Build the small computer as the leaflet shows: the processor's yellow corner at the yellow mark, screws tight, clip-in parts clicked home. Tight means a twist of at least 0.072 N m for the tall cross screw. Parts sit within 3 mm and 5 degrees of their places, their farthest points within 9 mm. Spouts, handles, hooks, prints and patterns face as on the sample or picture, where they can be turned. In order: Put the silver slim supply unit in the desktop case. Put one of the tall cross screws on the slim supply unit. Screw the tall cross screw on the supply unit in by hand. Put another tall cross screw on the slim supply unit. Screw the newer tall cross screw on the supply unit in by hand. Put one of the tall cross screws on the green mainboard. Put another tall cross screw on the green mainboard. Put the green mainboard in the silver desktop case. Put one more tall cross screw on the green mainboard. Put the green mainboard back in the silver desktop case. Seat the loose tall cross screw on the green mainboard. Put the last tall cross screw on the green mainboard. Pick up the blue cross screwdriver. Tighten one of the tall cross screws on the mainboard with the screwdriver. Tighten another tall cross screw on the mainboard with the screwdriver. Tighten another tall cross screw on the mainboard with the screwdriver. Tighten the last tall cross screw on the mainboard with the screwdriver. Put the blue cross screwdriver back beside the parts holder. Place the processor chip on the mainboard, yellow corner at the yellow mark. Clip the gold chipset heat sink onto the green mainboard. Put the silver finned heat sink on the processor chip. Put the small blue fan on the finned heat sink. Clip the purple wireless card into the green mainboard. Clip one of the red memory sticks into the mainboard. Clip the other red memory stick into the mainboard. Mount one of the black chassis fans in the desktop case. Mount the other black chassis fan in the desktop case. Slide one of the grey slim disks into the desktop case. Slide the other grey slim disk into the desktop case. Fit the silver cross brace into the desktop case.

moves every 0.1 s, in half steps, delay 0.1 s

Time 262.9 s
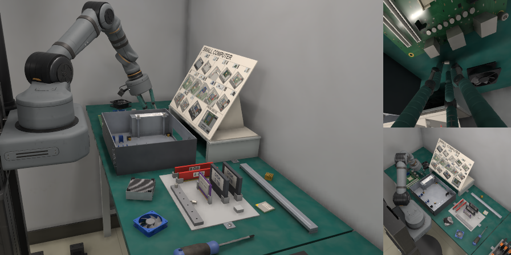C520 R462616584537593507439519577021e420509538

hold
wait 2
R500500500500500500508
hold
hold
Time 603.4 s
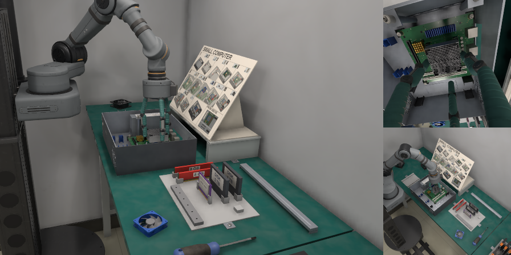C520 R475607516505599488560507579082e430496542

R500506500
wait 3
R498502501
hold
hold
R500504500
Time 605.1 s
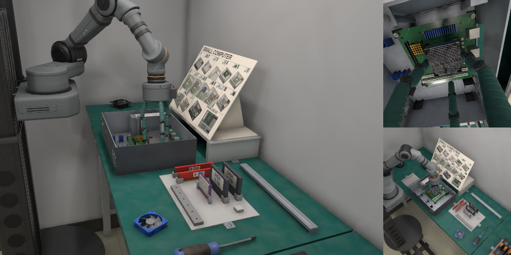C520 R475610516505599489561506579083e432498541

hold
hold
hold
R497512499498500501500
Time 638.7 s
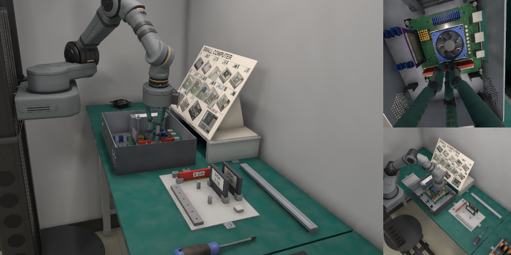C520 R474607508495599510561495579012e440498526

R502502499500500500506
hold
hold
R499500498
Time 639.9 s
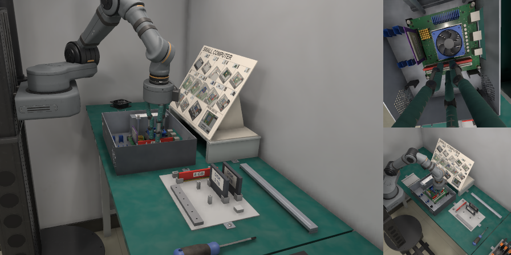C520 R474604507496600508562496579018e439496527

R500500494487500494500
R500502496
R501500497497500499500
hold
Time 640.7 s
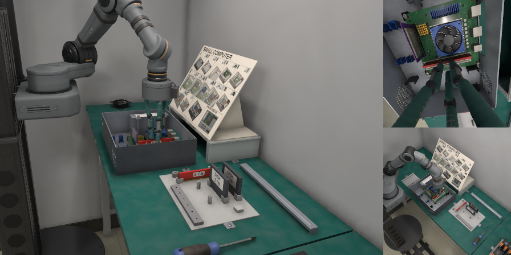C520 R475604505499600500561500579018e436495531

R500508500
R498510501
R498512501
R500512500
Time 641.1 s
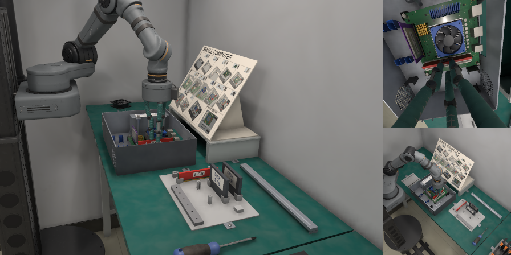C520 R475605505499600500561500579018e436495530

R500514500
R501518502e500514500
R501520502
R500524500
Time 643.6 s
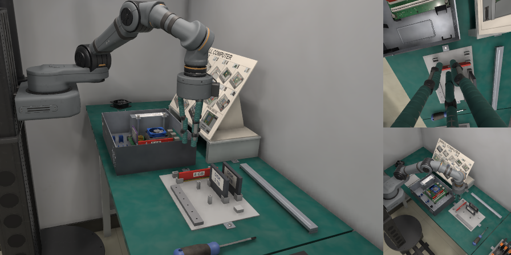C520 R506592468499600500561500579023e460507504

R528548467
R518548480
R510542492
R504524499
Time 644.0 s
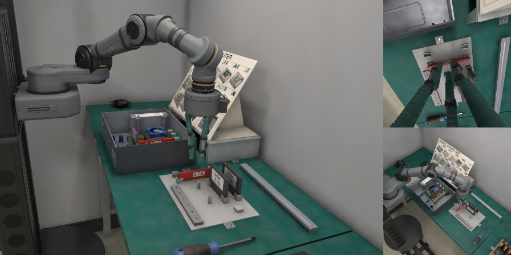C520 R511601462499600500561500579023e465516496

hold
R500500500
hold
R500504500
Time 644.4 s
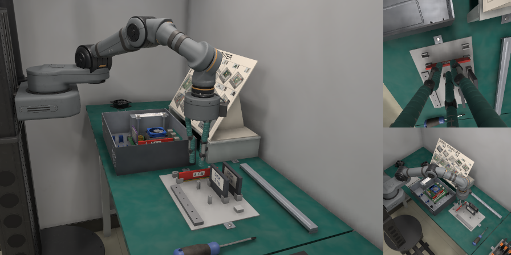C520 R511603462500600500561500579023e466517496

R500518500
R499534498499498498500
R499536498
R499528498500500500500
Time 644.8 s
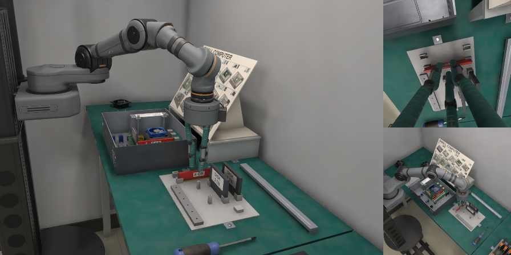C520 R511608462500600500560500580023e466519496

R500514500
hold
hold
R500500500500500500484
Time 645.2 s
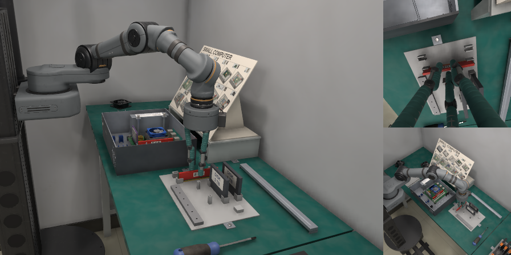C520 R511611462500600500560500580023e466521496

hold
hold
hold
hold
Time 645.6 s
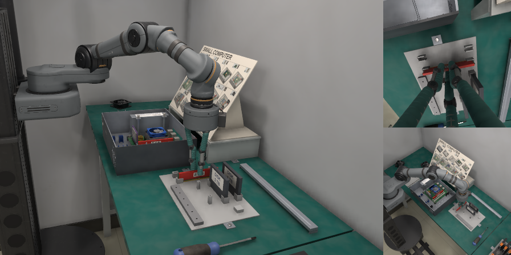C520 R511611462500600500560500580013e466521496

hold
hold
hold
R500482500
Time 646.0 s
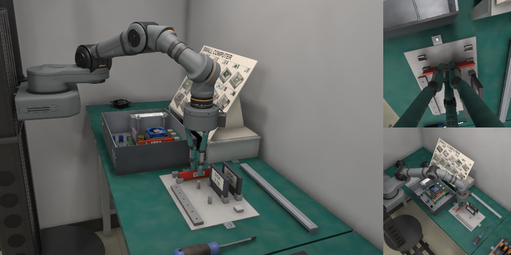C520 R511611462500600500560500580012e466521496

R500462500
R499444503
R495436509
R488434513503500501500
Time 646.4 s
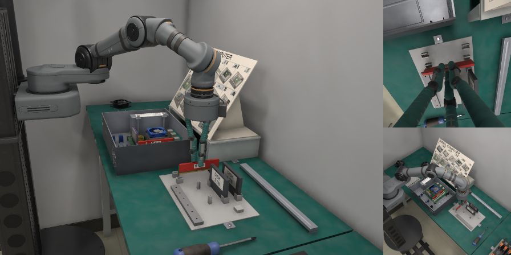C520 R511602462501600500560500580012e465517496

R482436520
R475440529503500503500
R466446539503500503500e474462532
R459458549505500502500e466466539
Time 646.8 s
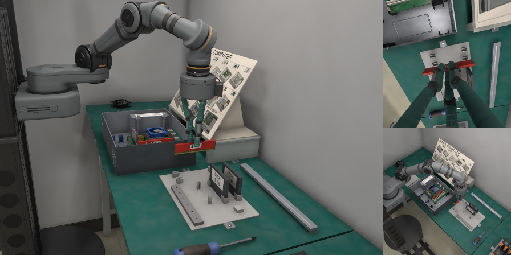C520 R507589467500600501560499580012e461507500

R453468554505500502500
R447476562504500505500
R441484569504500505500
R439494574504500505500
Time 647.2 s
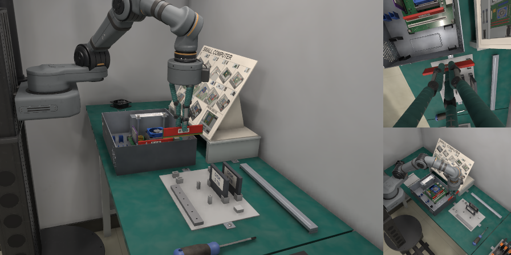C520 R496582479499600504560497580012e453499510

R437502573506502504500
R443512566
R450524557503500503500
R459536549503500503500
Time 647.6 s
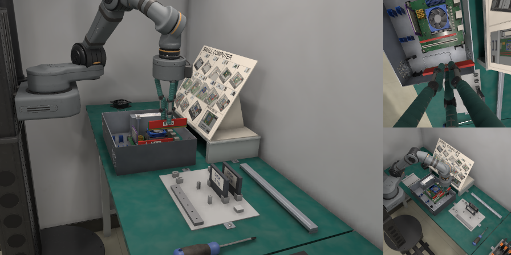C520 R484583494498600507561496579012e442492521

R466546539503500503500
R475558529503500503500
R482564520503500501500
R490558513503500501500
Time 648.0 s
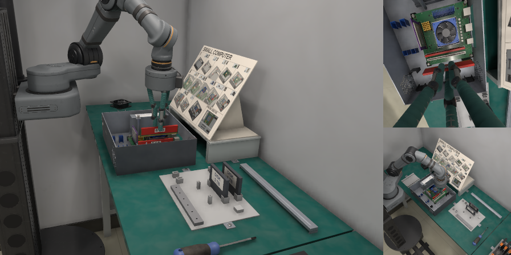C520 R477594501496600509561495579012e439492525

R496544506
R498524501
hold
hold
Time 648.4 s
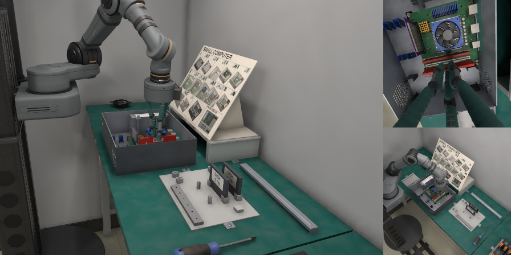C520 R476602502496599510561495579012e440496524

hold
R501502502501500502500
R499506503
R499516503501502502500
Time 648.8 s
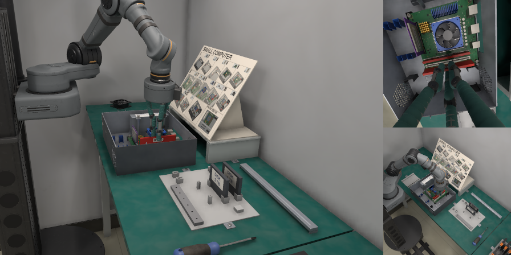C520 R476603503495599510561495579012e441496524

R499526503
R501526502
R500518500
R500510500
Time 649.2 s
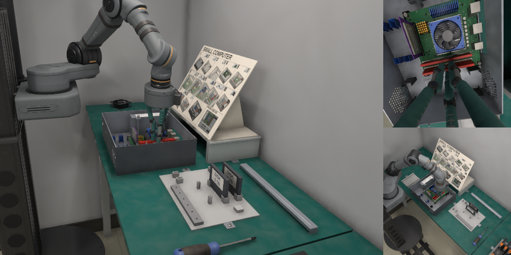C520 R476606503495599511562495579012e442498523

R500510500
hold
hold
R500500500500500500510
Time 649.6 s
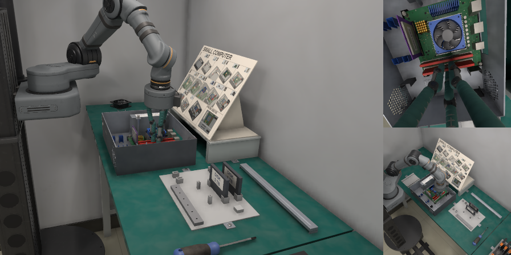C520 R476608503495599510562495579012e442499523

R500500500500500500506
hold
hold
R500502500
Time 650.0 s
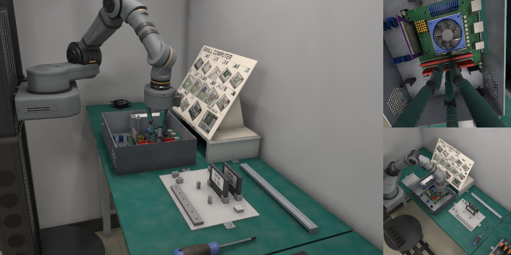C520 R476608503495599510562495579018e442499523

hold
R500500500
R500500500
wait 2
R502488499
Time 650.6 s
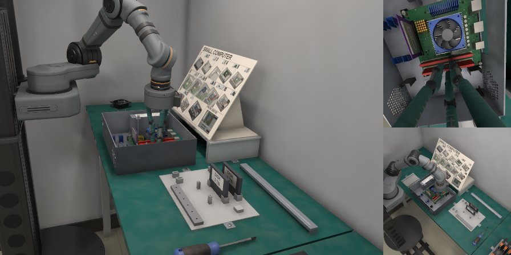C520 R476608503495599510562495579018e442499523

R501476497
R501476497495500498500
R502486495489498494500
R502496495486498493500
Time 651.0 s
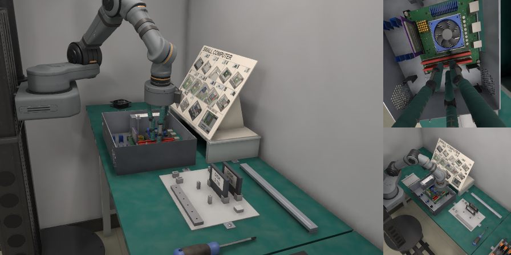C520 R476604502495599509562496579018e441497524

R501500493486500493500
hold
R501500497497500499500
hold
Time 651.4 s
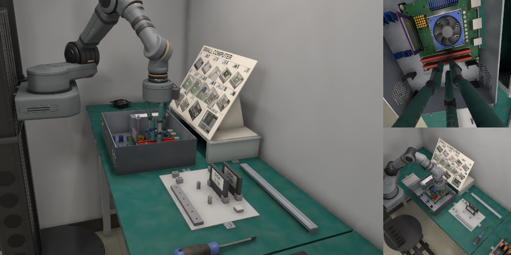C520 R476604501500600501561499579018e438495528

hold
hold
hold
R500506500
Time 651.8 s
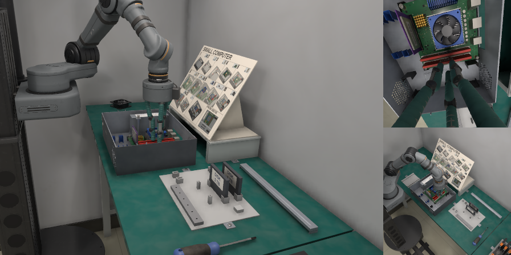C520 R476604501500600500561500579018e438495528

R500510500
R501510502
R500510500
R500510500
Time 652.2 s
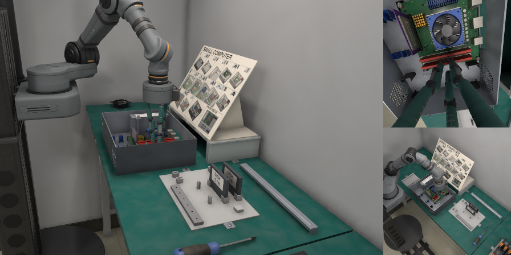C520 R477605501500600500561500579018e438496527

R500514500
R500518500
R500522500e501516497
R500524500
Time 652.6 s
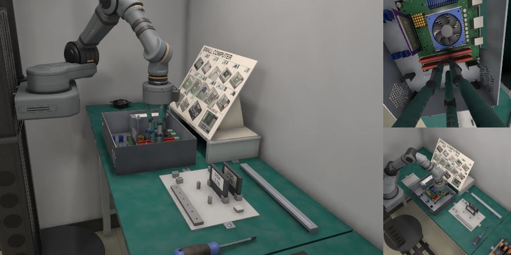C520 R476606501500600500561499579018e439496527

R500528500
R500530500
hold
hold
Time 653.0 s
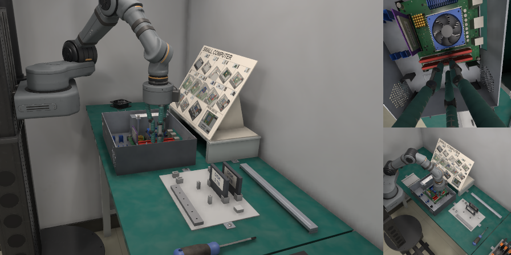C520 R476606501500600500561500579018e439497527

R500516500
R500500500
R500486500497500499500
R500470504497502499540
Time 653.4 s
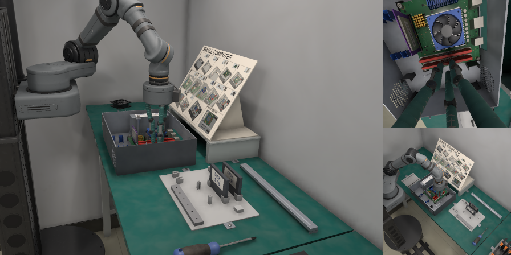C520 R477606501499600501561500579018e438497527

R495460519498508501540
R490458539499518503540
R481462570500532504540
R473466599498544505540
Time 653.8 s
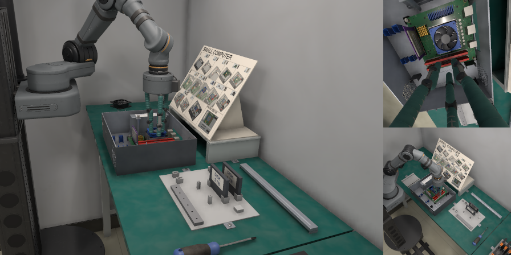C520 R475597507499600499568501573035e435492532

R470470618496550506540
R471472626497554508540
R476472628497556508540e464488571
R481470629496558506540e464494566
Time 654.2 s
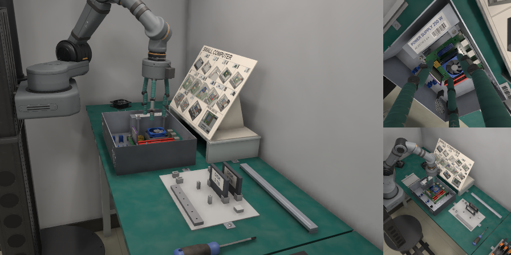C520 R468591532494600498590506543070e427486547

R483470630496558506532
R489470629496556506500
R500474627494554507500
R506474627494554507500
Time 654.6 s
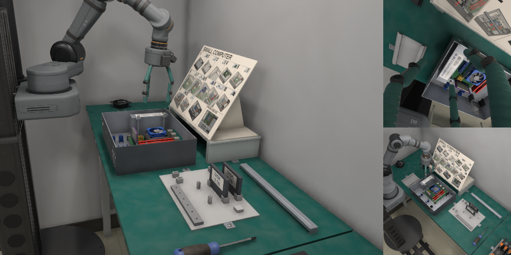C520 R465584559490599496599510502106e421485561

R511474625493554505500
R517474623493554505500
R524478620493552505500
R528484614493550503500
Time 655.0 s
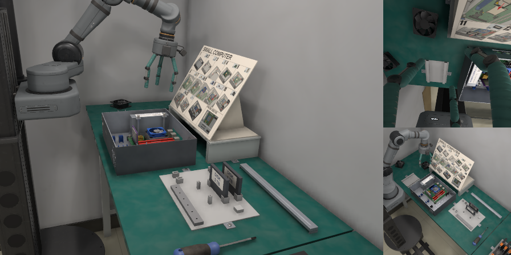C520 R468578586484599494592513462107e424489573

R527496599493544503500
R522508582494536502500
R518524555496526501500
R512540536498518501500
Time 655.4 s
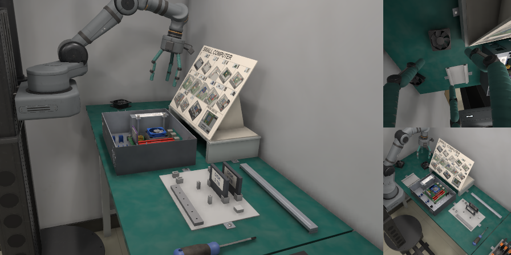C520 R472578606481598493576511436107e434497584

R507562517500510500500e510540515
R504582505502506499500
R504598499
R503600497501502497500
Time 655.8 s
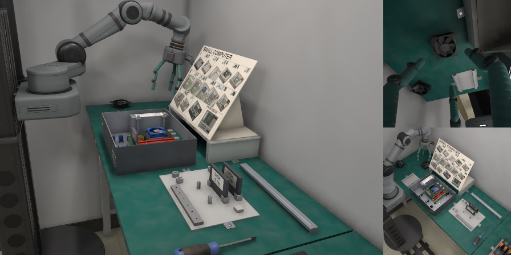C520 R473592609479598493571510431107e438505588

R501582497
R499554498
R500526500
R502508499500500500500
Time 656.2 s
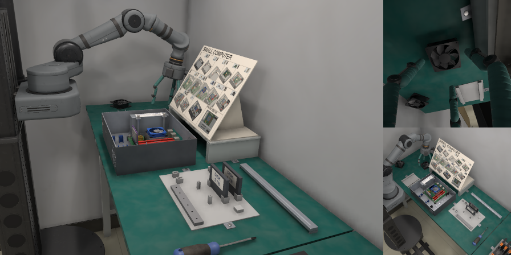C520 R473608609480598494571510430107e440513590

hold
hold
R503514503501502497500
R504528505501504497500
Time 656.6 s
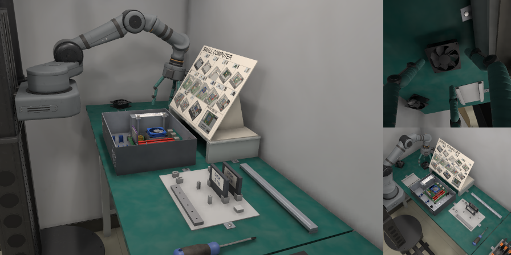C520 R474608609480598494571510430107e440514590

R503530503
R503522501
R502512499
hold
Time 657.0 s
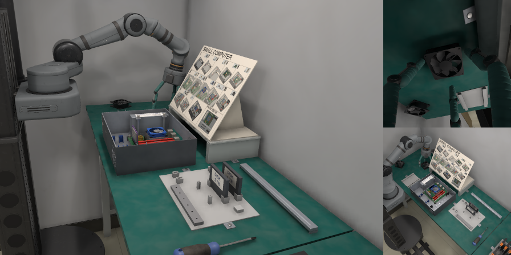C520 R474614610480598494570510429107e441517591

hold
R500500500500500500485
hold
hold
hold
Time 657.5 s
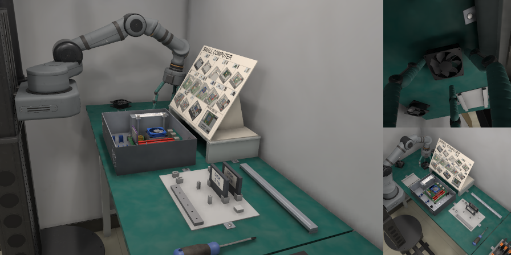C520 R474614610480598495570510429101e441517591

R499500498
hold
hold
hold
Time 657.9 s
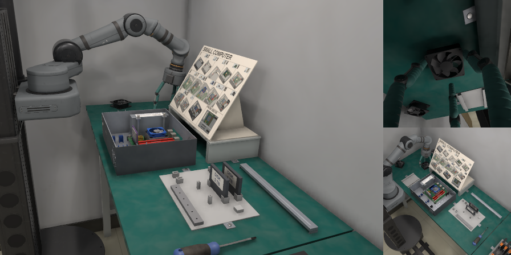C520 R474614610480598495570510429094e441517590

R500482500
R500464500500498500500
R500464500503490501500
R497472499504478500500
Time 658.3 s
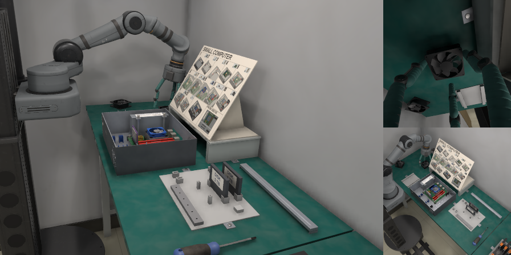C520 R474609610481598495571510430094e440515590

R494474496509462501500
R488470492511446500500
R485466489513434501500
R482464488513426501500
